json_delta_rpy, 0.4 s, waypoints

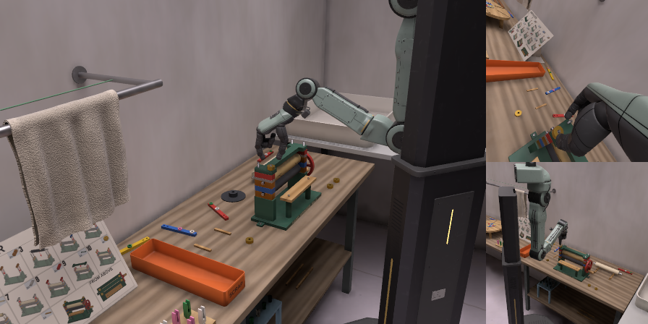R 327 330 274, 0 1 -100, 37 93 1, 20, tips 19 29 148, 20 84 150, 8 52 89, -13 48 79. Base. Camera -1038 856 866, 88 -27 -39, -31 -95 -3

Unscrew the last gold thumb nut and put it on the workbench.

{"arm": {"position": {"x": 2.9, "y": -2.8, "z": -37.4}, "rotation": {"roll": -0.4, "pitch": -0.1, "yaw": 0.0}, "thumb": {"thumb_x": 0.2, "thumb_y": -0.7, "thumb_z": -0.1}, "index": {"index_x": -0.3, "index_y": 0.2, "index_z": -0.1}, "middle": {"middle_x": 0.1, "middle_y": -0.1, "middle_z": -0.2}, "ring": {"ring_x": 0.0, "ring_y": 0.1, "ring_z": -0.3}}, "base": {"forward": 0.1, "left": 0.0, "turn_left": -0.1}}
